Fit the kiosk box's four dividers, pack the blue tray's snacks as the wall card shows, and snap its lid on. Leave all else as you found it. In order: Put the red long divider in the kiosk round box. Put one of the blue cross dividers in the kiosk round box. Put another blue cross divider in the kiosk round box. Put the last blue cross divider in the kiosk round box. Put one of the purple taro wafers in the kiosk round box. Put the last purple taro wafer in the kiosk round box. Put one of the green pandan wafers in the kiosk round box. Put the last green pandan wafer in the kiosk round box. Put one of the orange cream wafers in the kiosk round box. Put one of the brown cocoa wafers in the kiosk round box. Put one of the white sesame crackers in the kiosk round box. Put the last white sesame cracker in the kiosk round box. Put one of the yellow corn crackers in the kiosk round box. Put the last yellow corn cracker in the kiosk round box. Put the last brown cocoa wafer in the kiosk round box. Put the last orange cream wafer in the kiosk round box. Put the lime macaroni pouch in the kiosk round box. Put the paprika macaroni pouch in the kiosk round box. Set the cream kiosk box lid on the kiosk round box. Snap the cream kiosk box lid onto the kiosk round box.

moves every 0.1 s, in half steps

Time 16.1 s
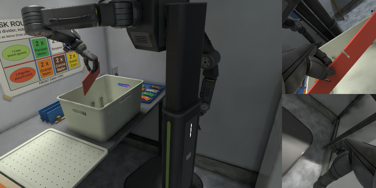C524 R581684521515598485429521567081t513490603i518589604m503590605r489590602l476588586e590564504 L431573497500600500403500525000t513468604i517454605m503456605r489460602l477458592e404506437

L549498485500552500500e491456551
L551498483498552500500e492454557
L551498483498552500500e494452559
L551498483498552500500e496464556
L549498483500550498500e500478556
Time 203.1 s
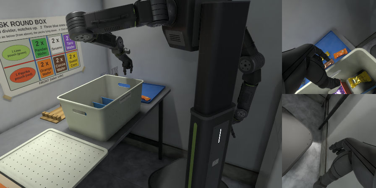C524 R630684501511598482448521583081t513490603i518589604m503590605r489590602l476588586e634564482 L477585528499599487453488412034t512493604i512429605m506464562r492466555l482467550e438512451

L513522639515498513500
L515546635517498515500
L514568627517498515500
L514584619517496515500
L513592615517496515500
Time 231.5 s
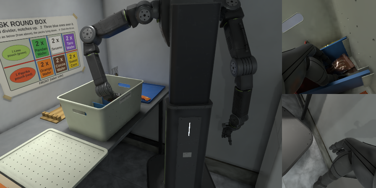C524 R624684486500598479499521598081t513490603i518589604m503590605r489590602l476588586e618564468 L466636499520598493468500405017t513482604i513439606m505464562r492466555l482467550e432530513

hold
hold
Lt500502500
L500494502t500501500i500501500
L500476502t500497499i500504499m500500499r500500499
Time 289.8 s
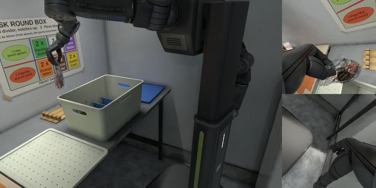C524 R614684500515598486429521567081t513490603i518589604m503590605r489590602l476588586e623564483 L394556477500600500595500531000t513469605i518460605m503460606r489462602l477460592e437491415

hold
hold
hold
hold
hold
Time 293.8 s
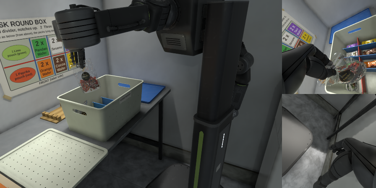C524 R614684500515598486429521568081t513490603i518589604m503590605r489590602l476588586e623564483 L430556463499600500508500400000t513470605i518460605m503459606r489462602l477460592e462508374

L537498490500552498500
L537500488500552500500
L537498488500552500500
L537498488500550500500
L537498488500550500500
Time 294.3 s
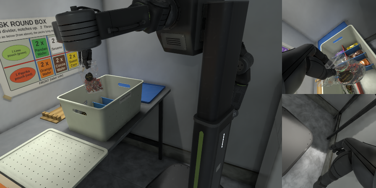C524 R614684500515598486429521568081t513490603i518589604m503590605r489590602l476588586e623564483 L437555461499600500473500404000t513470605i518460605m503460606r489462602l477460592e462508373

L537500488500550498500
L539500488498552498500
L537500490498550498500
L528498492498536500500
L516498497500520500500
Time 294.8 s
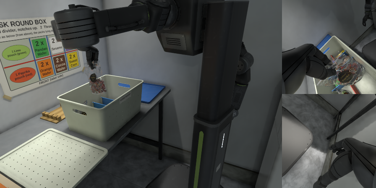C524 R614684500515598486429521568081t513490603i518589604m503590605r489590602l476588586e623564483 L444556458500600500443500418000t513469605i518460605m503459606r489462603l477460592e460507375

hold
hold
hold
hold
hold
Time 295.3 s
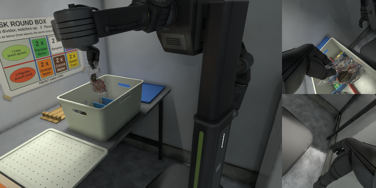C524 R614684500515598486429521568081t513490603i518589604m503590605r489590602l476588586e623564483 L445556458500600500440500420000t513469605i518460605m503459606r489462602l477460592e460507375

hold
L502500502
hold
L502500504
hold
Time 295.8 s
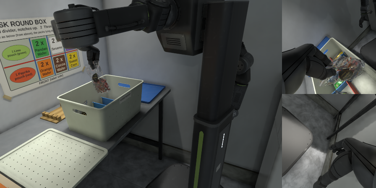C524 R614684500515598486429521568081t513490603i518589604m503590605r489590602l476588586e623564483 L445556458500600500440500420000t513470605i518460605m503459606r489462602l477460592e460507375

hold
hold
hold
hold
hold
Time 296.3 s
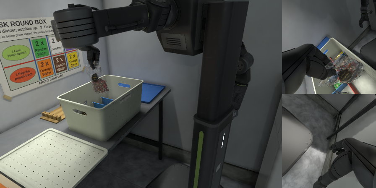C524 R614684500515598486429521568081t513490603i518589604m503590605r489590602l476588586e623564483 L445556458500600500440500420000t513469605i518460605m503459606r489462602l477460592e460507375

hold
hold
hold
hold
hold
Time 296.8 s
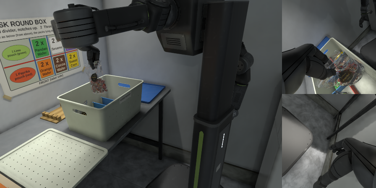C524 R614684500515598486429521568081t513490603i518589604m503590605r489590602l476588586e623564483 L445556458500600500440500420000t513469605i518459605m503460606r489462602l477460592e460507375

hold
hold
hold
hold
hold
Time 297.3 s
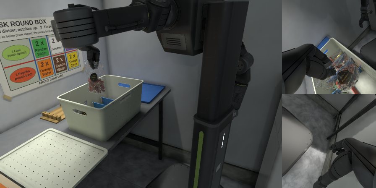C524 R614684500515598486429521568081t513490603i518589604m503590605r489590602l476588586e623564483 L445556458500600500441500420000t513469605i518457606m503459606r489462602l477460592e460507375

hold
hold
hold
hold
hold
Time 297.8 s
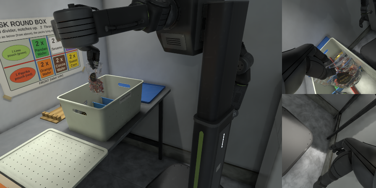C524 R614684500515598486429521568081t513490603i518589604m503590605r489590602l476588586e623564483 L445556458500600500440500420000t513469605i518458605m503460606r489462602l477460592e460507375

hold
hold
hold
hold
hold
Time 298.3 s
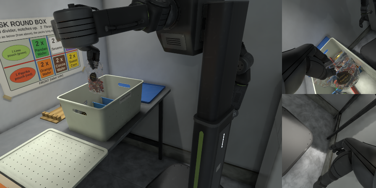C524 R614684500515598486429521568081t513490603i518589604m503590605r489590602l476588586e623564483 L445556458500600500440500420000t513469605i518458606m503460606r489462602l477460592e460507375

hold
hold
hold
hold
hold
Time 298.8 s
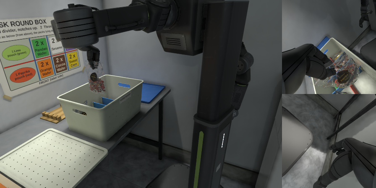C524 R614684500515598486429521568081t513490603i518589604m503590605r489590602l476588586e623564483 L445556458500600500440500420000t513469605i518458606m503460606r489462602l477460592e460507375

hold
hold
hold
hold
hold
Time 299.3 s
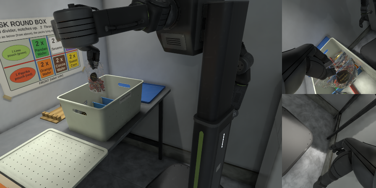C524 R614684500515598486429521568081t513490603i518589604m503590605r489590602l476588586e623564483 L445556458500600500441500420000t513469605i518458606m503459606r489462602l477460592e460507375

hold
hold
hold
hold
hold
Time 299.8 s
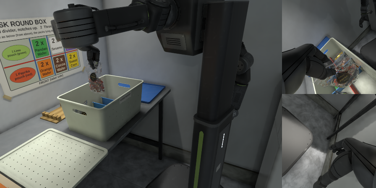C524 R614684500515598486429521568081t513490603i518589604m503590605r489590602l476588586e623564483 L445556458500600500440500420000t513469605i518459605m503459606r489462602l477460592e460507375

hold
hold
hold
hold
L502542500
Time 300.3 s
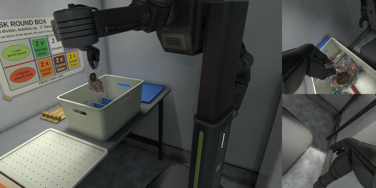C524 R614684500515598486429521568081t513490603i518589604m503590605r489590602l476588586e623564483 L445556458500600500440500420000t514469605i518458605m503459607r489462602l477460592e460507375

L500586502
L500624500
L500636502
L500640500
L502642500
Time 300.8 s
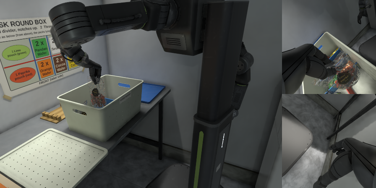C524 R614684500515598486429521568081t513490603i518589604m503590605r489590602l476588586e623564483 L445577458500600500440500420000t514469605i518458605m503459606r489462602l477460592e456506379

Re500500498 L502642500e451510555
L502640500e454524561
L502624502e461534557
L502604502
L502582502
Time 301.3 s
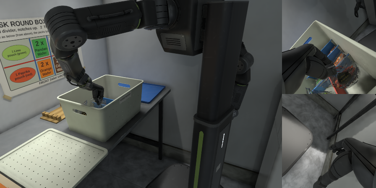C524 R614684500515598485429521568081t513490603i518589604m503590605r489590602l476588586e623564483 L445603458501600500440500420000t515469605i518458605m503459606r489462602l477460592e447510390

L502570500
L502562502
L502556500
L502540500t499495498i499500500m500499499r500497500l499497501
Lt498501499i500493501m500492500r500491500l499491501
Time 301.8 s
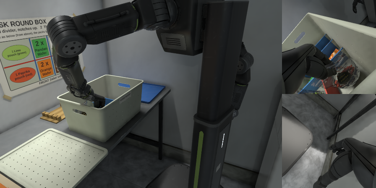C524 R614684500515598485429521568081t513490603i518589604m503590605r489590602l476588586e622564483 L445616458500600500440500420000t514469605i518459605m503460606r489461602l476460592e444516396

Lt498504499i500489500m500488499r500489500l499487501
Lt498506500i500487501m501489500l501489500
Li500493500r500492500
Lt500502500m500498500l501497499
hold
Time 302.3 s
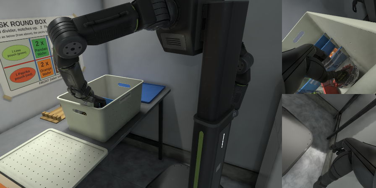C524 R614684500515598486429521568081t513490603i518589604m503590605r489590602l476588586e622564483 L445617458500600500440500420014t512474605i518447606m504447605r489448602l477446592e444516397

Lt500502500i500499500m500499500r500497500l500497500
Lt500507500i500493500m500493500r500493500l500492500
Lt500508500i500492500m500492500r500492500l500492500
Lr500494500
hold
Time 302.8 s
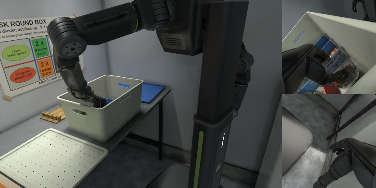C524 R614684500515598486429521568081t513490603i518589604m503590605r489590602l476588586e622564483 L445616458500600500440500420028t513481604i518440606m503440605r489439602l477438592e444516397

hold
hold
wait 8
L500452502
L500404502
L502364502
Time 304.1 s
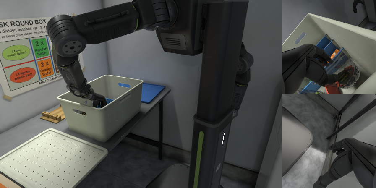C524 R614684500515598485429521568081t513490603i518589604m503590605r489590602l476588586e622564483 L445611458500600500440500420030t513482604i518439606m503439605r489439602l477438592e445513394

L502352498t500497500i500504500m500503500r500503500l500503500
L501354480498504500500t500495500i500506500m500505500r500505500l500505500
L495362458498508500500t500495500i500506500m500505500r500505500l500505500
L489382425498514500500t500496500i500506500m500505500r500506500l500505500
L483404397498518500500t500496500i500506500m500505500r500506500l500505500e583488425
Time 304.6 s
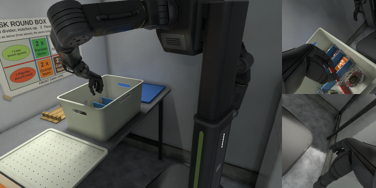C524 R614684500515598486429521568081t513490603i518589604m503590605r489590602l476588586e622564483 L444584453499600500438499422019t513477604i518446606m503445605r489444602l477443592e456505378

L480426375498522500500i500506500m500505500r500506500l500505500e582500433
L477444363496524500500t500496500i500507500m500505500r500506500l500505500e576498441
L477462357496524500500t500496500i500507500m500505500r500506500l500505500e567488452
Re500502500 L477474355496524500500t500496500i500507499m500505500r500506500l500505500e554472467
L475486353496524500500t500496500i500505499m500505500r500506500l500505500e541458477
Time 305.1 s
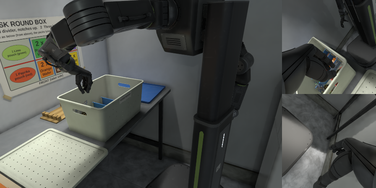C524 R614684500515598486429521568081t513490603i518589604m503590605r489590602l476588586e622564483 L439573427498600499427498432005t513471604i518455606m503452605r489454603l476451592e471503366

L475494351496524502500t500496500m500505500l500506500e527452486
L475506353496526502500t500495500m500505500e510450497
L475522359496528502500t500495500e496452506
L479558385496530504500t500495500e471466520
L485596413494530504500t500495498i499503499m500502499e450492531
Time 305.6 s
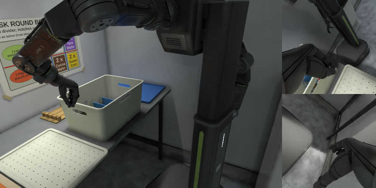C524 R614684500515598486429521568081t513490603i518589604m503590605r489590602l476588586e622564483 L434575399496600499416496446000t513466605i518457605m503458606r489458603l476457592e473495366

L491626446496528504500t502483493i499510496m500504497e436522538
L494644470496528504500t502481491i499512495m501505497e429548545
L497650486496526504500t501490496i499507498m501502499
L500652496496526504500t501499499i498503499m500500501
L502652498496524504500t501500500i497502499
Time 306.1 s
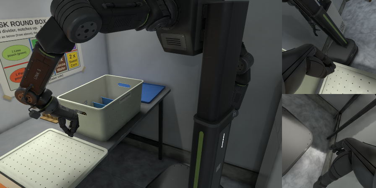C524 R614684500515598486429521568081t513490603i518589604m503590605r489590602l476588586e623564483 L433602392494600498408494462000t512463603i519458605m504459605r489458603l476457592e460503375

L502644500496524506500t500498499i499502499
L502606502t501497499m500500499
L502560502498510504500m500500499
hold
hold
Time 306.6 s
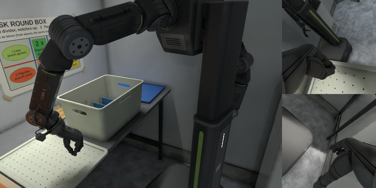C524 R614684500515598485429521568081t513490603i518589604m503590605r489590602l476588586e623564483 L433622392492600498405492471000t511466604i518460605m503459605r489458603l476457592e452514384

Lt501497499i501500500
hold
L502520502
L504554504
L504586504
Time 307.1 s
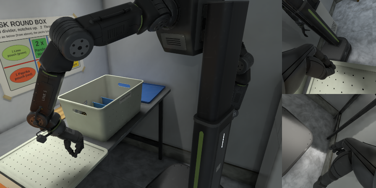C524 R614684500515598486429521568081t513490603i518589604m503590605r489590602l476588586e622564483 L433624391492600498404491472000t512465604i519460605m503459605r489458603l476457592e452516386

L506604506i500499500
L504598506e503598550
L506576504e512582535
L504550502
hold
